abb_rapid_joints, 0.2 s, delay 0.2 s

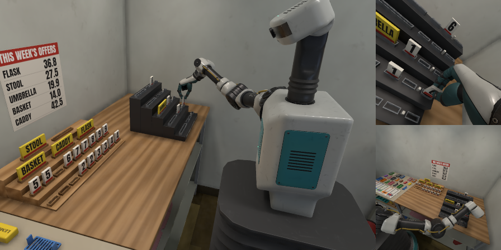R joints 50 63 52 64 -77 -34, 475 -709 135, 5 -1 -100, 100 -1 5, 4, tips 14 38 125, 23 57 125, 6 57 125, -10 43 56, -22 42 51. Torso joints 267. Base. Camera 185 607 619, 17 -88 -44, -97 -23 9
MoveAbsJ [50.1,62.8,51.7,64.2,-76.6,-34.1], vmax, fine, tool0;
g_MoveTo 3.6;
Set_thumb [13.7,38.2,124.6];
Set_index [23.2,56.7,125.0];
Set_middle [5.6,56.9,125.0];
Set_ring [-10.4,43.0,55.7];
Set_little [-21.9,41.7,51.2];
Set_torso [267.2];
Set_base [0.0,0.0,0.0];

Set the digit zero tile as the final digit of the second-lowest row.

MoveAbsJ [48.8,62.4,51.6,64.1,-75.5,-34.2], vmax, fine, tool0;
g_MoveTo 0.0;
Set_thumb [14.4,49.3,121.1];
Set_index [23.2,51.7,123.9];
Set_middle [5.4,51.8,122.6];
Set_ring [-10.7,42.6,55.8];
Set_little [-21.4,41.2,51.7];
